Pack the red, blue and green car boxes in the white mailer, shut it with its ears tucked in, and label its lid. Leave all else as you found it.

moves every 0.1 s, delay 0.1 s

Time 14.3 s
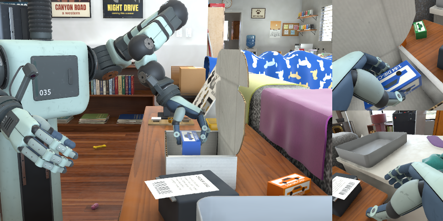C511 R459543386579557522526500403060t513503605i518576606m503575605r490576602e370463411 L515555442500588452400500500036t512487604i517439605m503439605r489438602e506476514

L500527502
L499522501t501479496r500502500
L499516501
L500511502
L500509501t501484497i500509498m501506498r500502500
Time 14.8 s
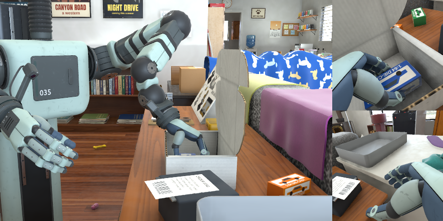C511 R459543386579557522526500403060t513503605i518576606m503575605r490576602e370463411 L515568442500587452400500501036t512487604i517439605m503439605r489438602e508484509

L499505501t500494500i500503500m500502500r500501500
L499501501t500501500i500499500m500499500r500499500
hold
Li500499500m500499500r500499500
L500499501t500500499i500499500m500499500r500498500
Lt500502500i500497500m500497500r500497500
Lt500505500i500493500m500493500r500493500
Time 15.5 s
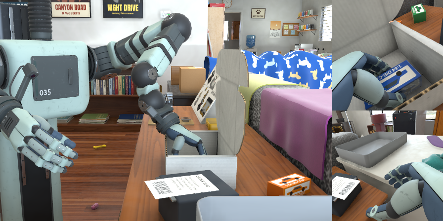C511 R459543386579557522526500403060t513503605i518576606m503575605r490576602e370463411 L515571442499587452400500501041t512490604i517437606m503437606r489437602e509485508

Lt500504501m500494500
Lt501500500i500497500
Lm500499500
Lt500497500
hold
Lt500499500
hold
